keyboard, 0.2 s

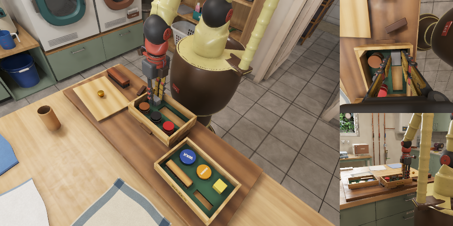R -18 550 562, 0 100 1, 70 0 72, 31. Camera 1505, 6 76 65, 100 -8 0

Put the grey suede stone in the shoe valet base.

> z12
